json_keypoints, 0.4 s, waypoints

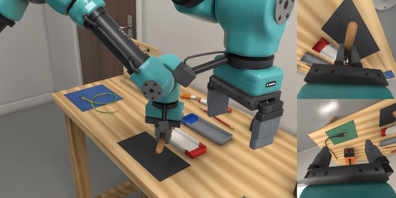R 589 -305 286, 0 0 -100, 0 100 0, 94. L 619 -9 72, -1 0 -100, -75 66 1, 15. Camera 279 -610 535, 39 80 -45, 90 -44 0
{"right": {"points": [588.6, -304.7, 406.4, 588.9, -361.6, 286.3, 588.8, -247.6, 286.4]}, "left": {"points": [619.9, -9.4, 191.5, 605.8, 2.4, 71.6, 632.1, -20.4, 71.4]}}

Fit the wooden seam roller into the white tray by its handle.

{"right": {"points": [588.7, -304.7, 406.4, 588.9, -361.6, 286.3, 588.9, -247.6, 286.4]}, "left": {"points": [639.3, 3.7, 190.6, 634.8, 13.1, 70.6, 641.1, -5.9, 70.6]}}
